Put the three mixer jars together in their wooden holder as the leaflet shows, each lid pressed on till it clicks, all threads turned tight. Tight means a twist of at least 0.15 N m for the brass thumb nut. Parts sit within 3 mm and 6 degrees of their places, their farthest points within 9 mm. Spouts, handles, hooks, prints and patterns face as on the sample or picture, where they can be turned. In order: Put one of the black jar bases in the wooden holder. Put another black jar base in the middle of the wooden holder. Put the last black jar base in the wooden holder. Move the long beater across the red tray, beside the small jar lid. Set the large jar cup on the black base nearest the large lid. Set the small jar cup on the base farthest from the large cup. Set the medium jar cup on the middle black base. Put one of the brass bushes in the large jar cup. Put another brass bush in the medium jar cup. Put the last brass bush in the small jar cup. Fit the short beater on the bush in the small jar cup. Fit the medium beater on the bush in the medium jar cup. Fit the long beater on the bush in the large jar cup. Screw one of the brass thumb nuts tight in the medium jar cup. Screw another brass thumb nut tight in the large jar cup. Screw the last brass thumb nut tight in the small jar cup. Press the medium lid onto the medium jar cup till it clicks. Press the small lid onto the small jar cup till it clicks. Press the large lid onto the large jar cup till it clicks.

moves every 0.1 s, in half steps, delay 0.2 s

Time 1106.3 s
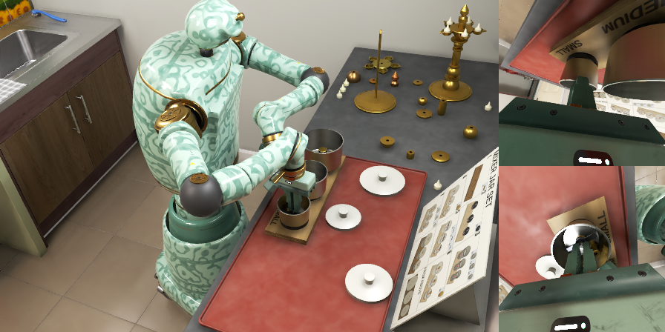C539 R509744501501600500421501561007e457680451 L505738511518571433596500527000e534710609

R493506505502608502500
R493506505502570502500
R493506505502530500500
hold
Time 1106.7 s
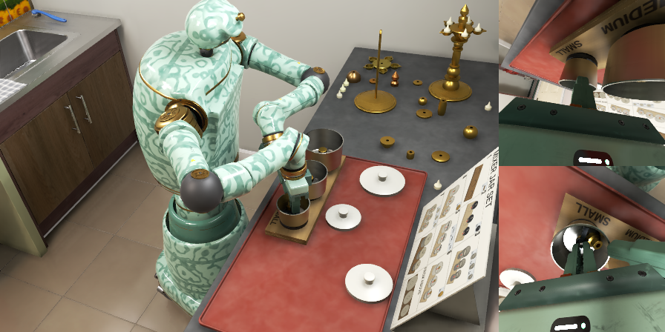C539 R509745501501600499485501599007e458678451 L505738511518572433596500526000e534710609

R495506507
hold
hold
hold
hold
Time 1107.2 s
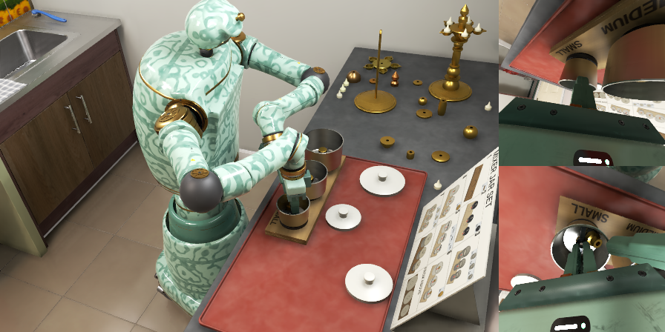C539 R509745501501600498491502600007e458678451 L505738511518572433596500526000e534710609

R495502507
R495500507504502503529
R495498507
hold
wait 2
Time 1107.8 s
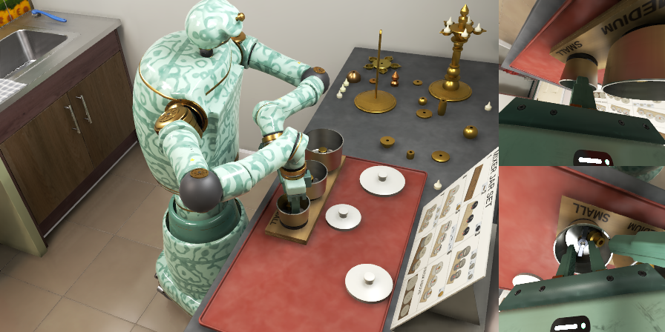C539 R509744500501600498491502600031e457677451 L505738512518572433596500526000e534710609

hold
hold
hold
hold
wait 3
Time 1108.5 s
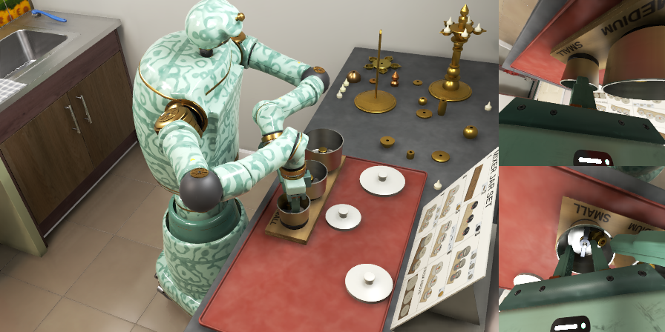C539 R509744500501600497491503600031e458677451 L505738512518572433597500526000e534710609

hold
hold
hold
hold
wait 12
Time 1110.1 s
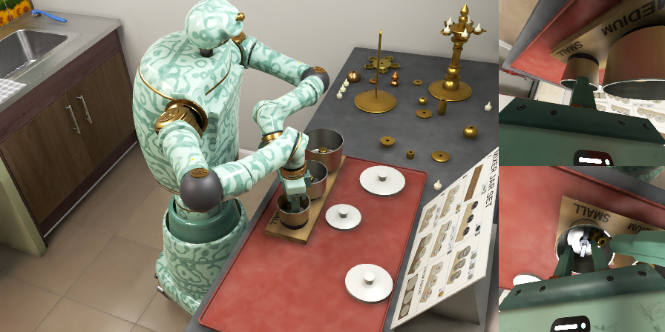C539 R509744500501600497491503600032e458677451 L505738512518572433597500526000e534710609

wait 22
R495502513506492503500
R495502513506454503500
R494502511506414503500e496506497
R492502511507392503500
R494504511506386503500
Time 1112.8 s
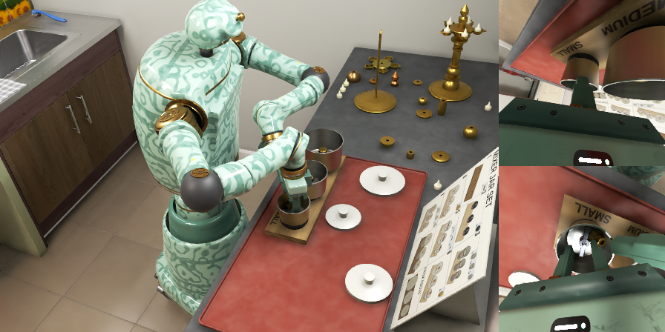C539 R509744500501600497478503598032e458678451 L505738512518572433597500526000e534710609

R492506509505388505500
R490506508503392505468
R490504508503430505500
R493504507504472503500
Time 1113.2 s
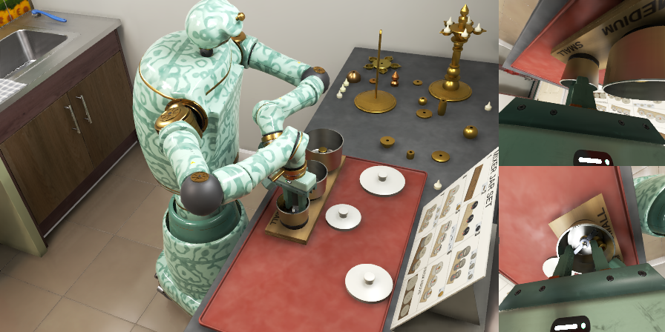C539 R510744501502600498416502554032e458680451 L505738512518572433597500526000e534710609

hold
R498502502
hold
hold
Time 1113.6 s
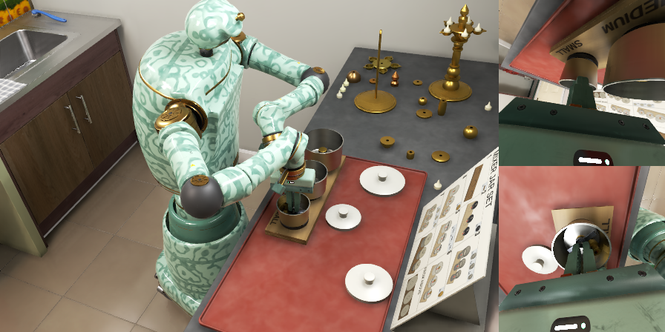C539 R509744501501600499403501525006e458682451 L505738511518572433596500526000e534710608

R498506502
R498508502502508502500
R498510502502546500500
R498510502502588500500
R498508502502610502500
R496508501502614502500
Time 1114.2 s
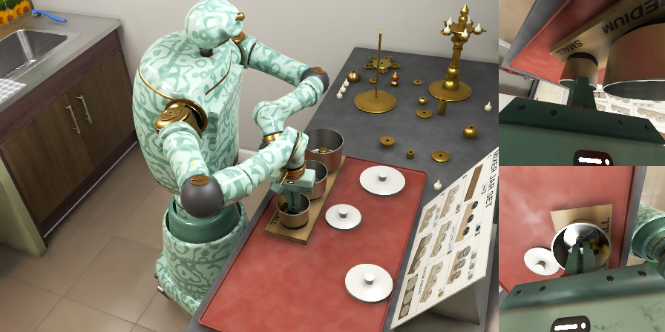C539 R509744501501600499407501537006e458681451 L505738511518571433596500526000e534710609

R494508501502614502500
R491506502502608502500e500480502
R493506505502572502500e504488503
hold
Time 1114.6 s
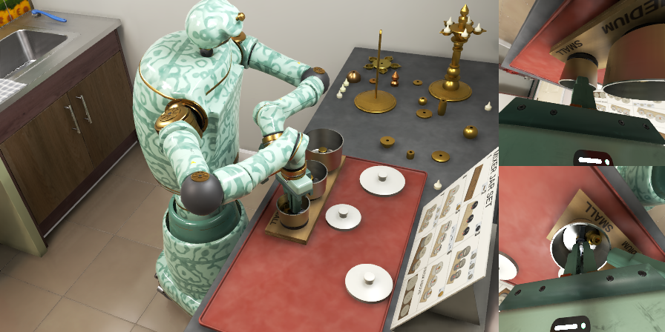C539 R509745501501600499460501592007e458679451 L505738511518572433596500526000e534710609

hold
hold
hold
hold
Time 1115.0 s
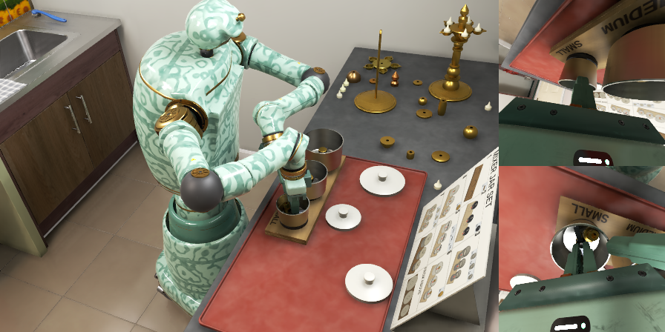C539 R509745501501600499490502599007e458677452 L505738511518572433596500526000e534710609

hold
R495502507 L502494502502498500500
R495498507 L500482512506498503500
R495498505502502500500 L502470523511494506500
R498498502500502500510 L502466531518488510500
R498498502502502500506 L503468535522486512500
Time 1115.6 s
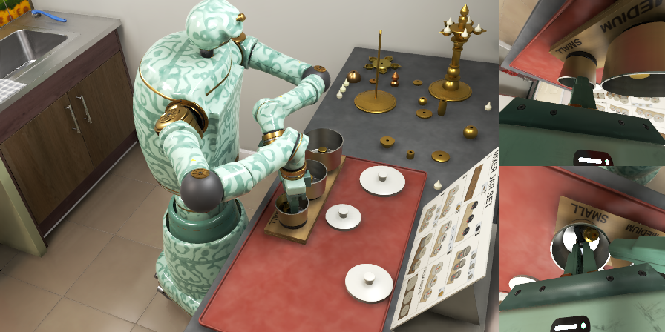C539 R509745501500600500490500599007e458677452 L505736513518574435596501527000e534708608

R500496500 L506470540524486513500
R500482500 L512476543524486513500
R500462500 L514482545524484511527
R498440500 L515488548524484511500e506458511
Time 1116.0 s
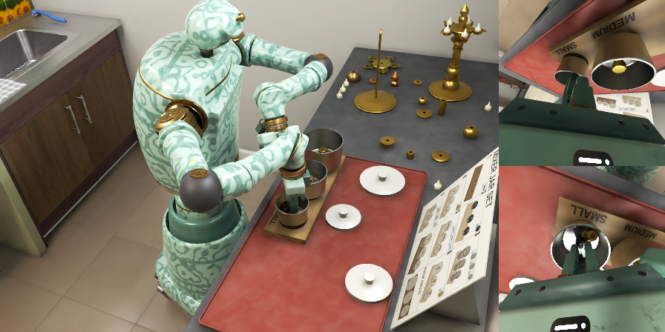C539 R509744501500600501491499600013e458677451 L507730520517584449593504537000e536698608

R500430500 L515492550523484509500e506462513
R500440502 L517494550523486509500
R500458502 L517496548523486509500
R500478500 L514500542521486506500
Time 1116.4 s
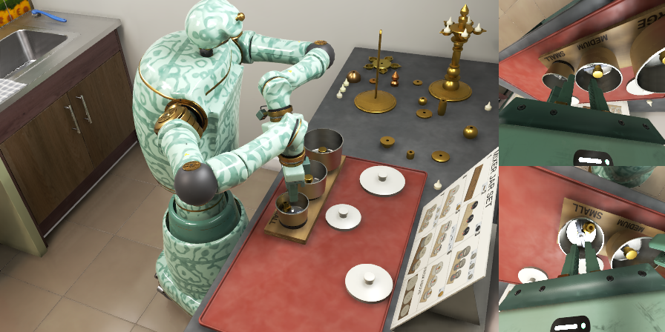C539 R509732501500600501491499600013e456672452 L510727530516592465588503548027e538688611

L510502533517488505500
L506500520
L502500509504498501500
hold
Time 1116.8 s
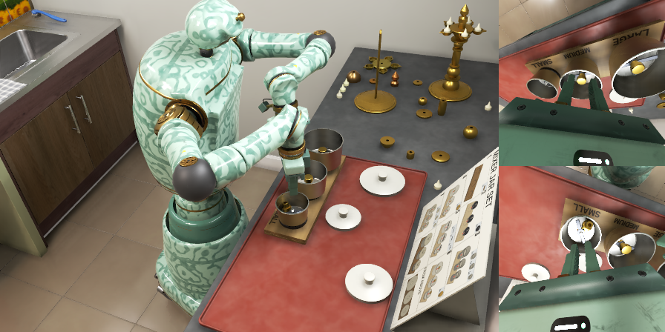C539 R509728501500600501491499600013e455670452 L513727539513597479583501556027e539681614

hold
L498498500
hold
B500497500
B499489500
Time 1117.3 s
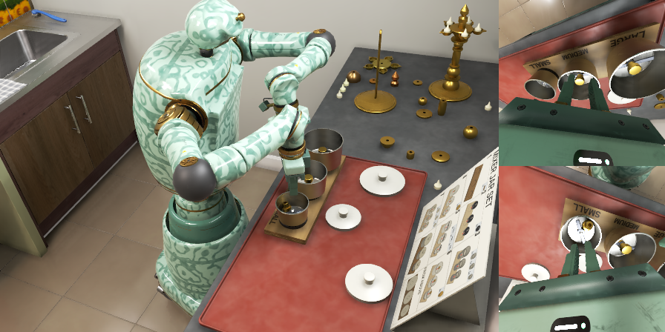C539 R509728501500600501491499600013e455670452 L513727539514597480582500557027e539680614

B498477500
R497500495500500500500 B498466500
B498458500
B497454500
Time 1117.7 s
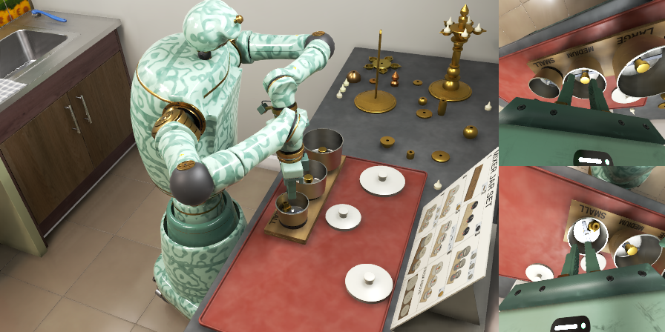C539 R507728496500600500491500600013e454670448 L511727533514597480583500556027e537680610

B497455500
B497459500
B498468499
B499479499
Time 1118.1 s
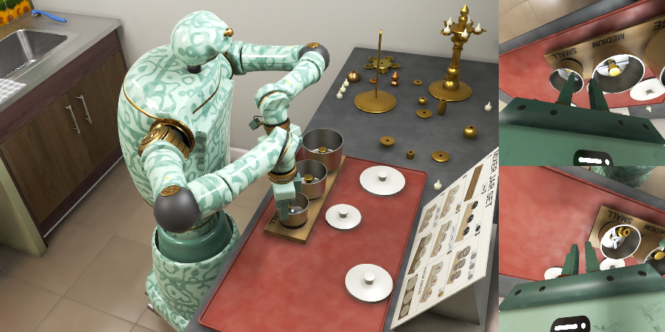C539 R500728478500600500491500600013e448670431 L505727515514597480583500556027e532680592

hold
hold
hold
hold
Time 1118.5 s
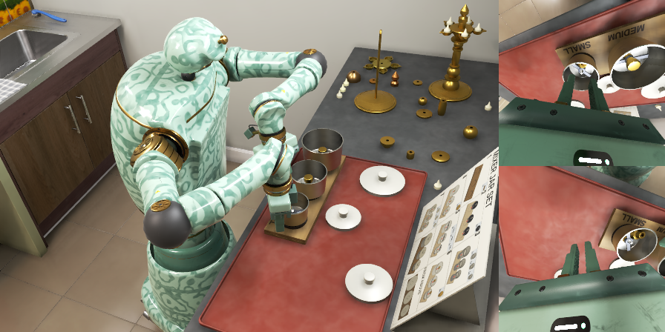C539 R498728470500600501491499600013e445670421 L503727507514597480583500556027e529680583

hold
L502510490507494505497
L507522485514488511500
L505536485520484514500
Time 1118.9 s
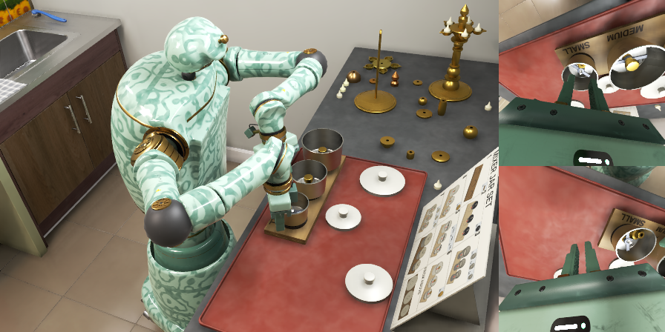C539 R498728471500600500491500600013e445670422 L503727508513597480582500557027e529680583

L502544492520484514500
L500544498514488511500
L500536502
L500524502
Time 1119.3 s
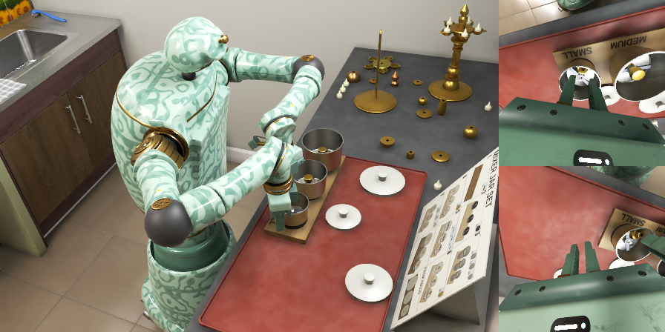C539 R498728471500600500491500600013e445670422 L504735505505600495576500565024e526682577

L498512500
hold
hold
L500500502
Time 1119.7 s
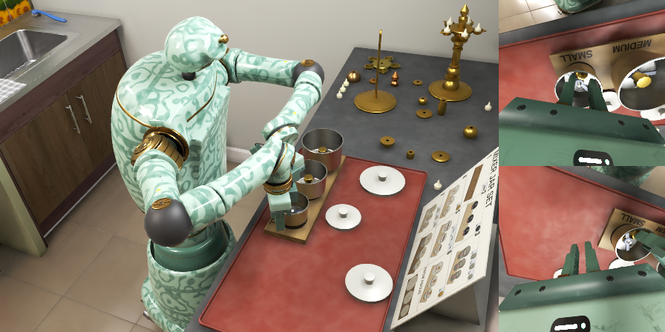C539 R498728471500600500491500600013e445670422 L504740505504600496575500566024e526685576

hold
hold
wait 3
L498504500500502500500
L498510500
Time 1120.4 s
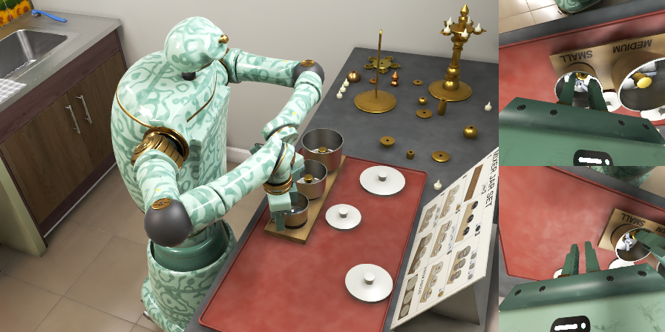C539 R498728471500600500491500600013e445670422 L504740505504600496575500566024e526685576

L498514500500504500500
L498514500
L498514500500502500500
L500514500500502500500
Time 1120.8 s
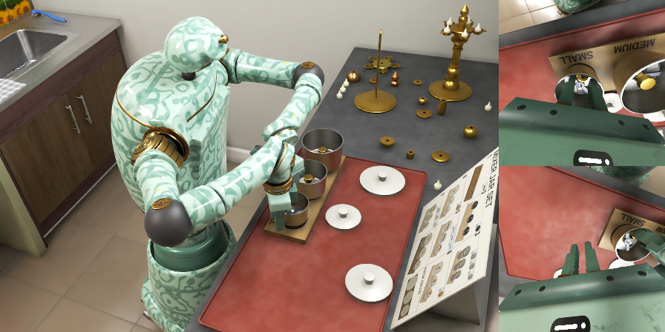C539 R498728471500600500491500600013e445670422 L504742505504600496576500565024e526687576

hold
hold
hold
L498500502500500500476
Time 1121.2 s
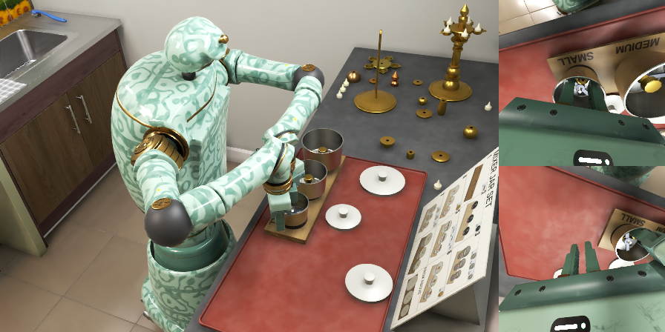C539 R498728471500600500491500600013e445670422 L504744505503600496577500564024e526689576

hold
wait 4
L500490500
L500480500e500492500
L500466500e498484498
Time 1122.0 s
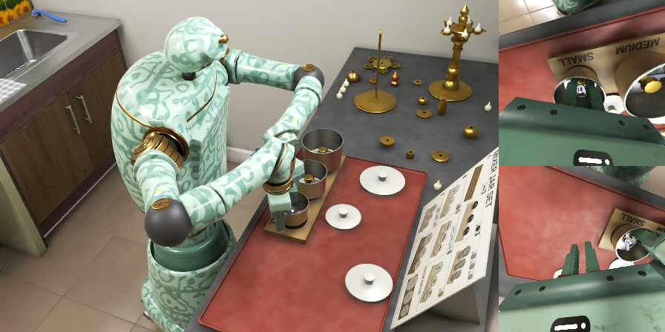C539 R498728471500600500491500600013e445670422 L504744505503600496577500564017e526689576

L498456502
L498446502
L498446502
L500456500
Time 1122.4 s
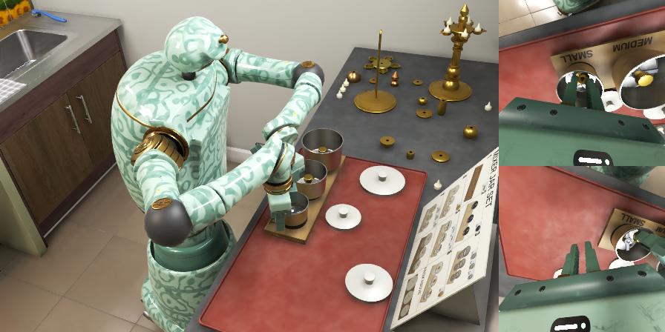C539 R498728471500600500491500600013e445670422 L504738505503600496577500564017e526685576

L500470500
L500484500
hold
hold
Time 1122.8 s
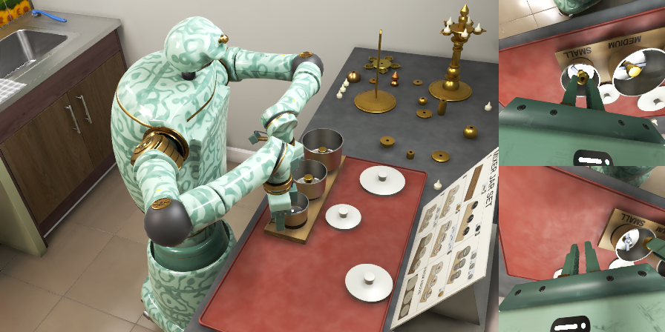C539 R498728471500600500491500600013e445670422 L504729505503600496577500564017e525679576

hold
R500498502500456500500 L498494500494508501500
R500498502500412500500 L498488498485514503500
R500500502502392500500 L499484496481516504500
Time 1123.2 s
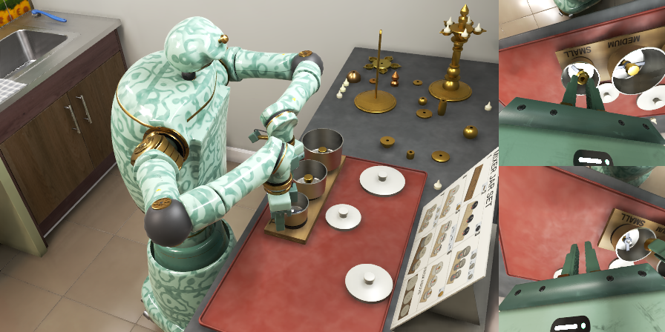C539 R498728471500600500489500599013e445670422 L504729505503600496577500563017e525678576

R500500500502392500500 L499484494481516504500
R498500500500390500500 L499484494481516504500
R498498500500390500500 L499484494481516504500e512534523
R500498502500390500500 L501484494481516502500e509536518
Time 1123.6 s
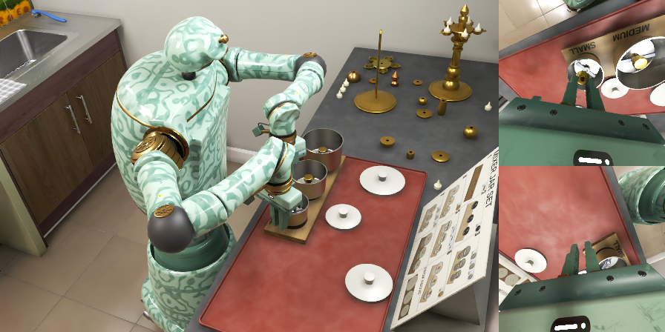C539 R498728471500600501423499564013e446674421 L504726504499598482584510553017e528682580

R500500500502392500500 L501486494482516500500
R498500500502392500500 L502484492482514500500
R498500502502390498500 L502484492479514502500
R500498502500390498500 L502484492479516502500
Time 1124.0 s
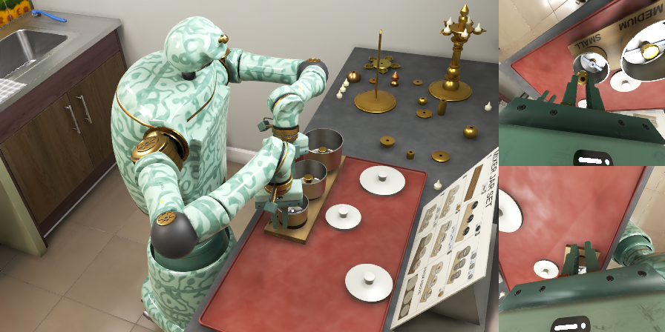C539 R498728471499600500400499490013e447678421 L504723502495595470589518541017e530689585

R500498502500390500500 L502486492480516500500
R500500500500390500500 L502484492480514498500
R498500500502398498528e496514497 L502484492480514498500
R498494500516434493500 L504484491480514498500
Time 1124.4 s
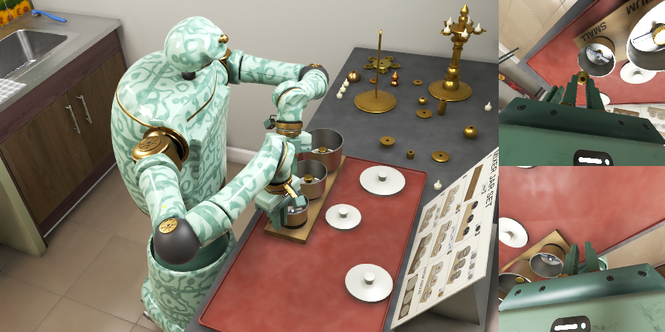C539 R498728471500600500437500422013e447682420 L504720501490590457593524528017e531696588

R500486502529474489500 L504486491478514498500
R502482502537496489500 L504486491478514498500
R503482505539500487500 L504484491478512498500
R505480505539502487500 L506484491478512498500
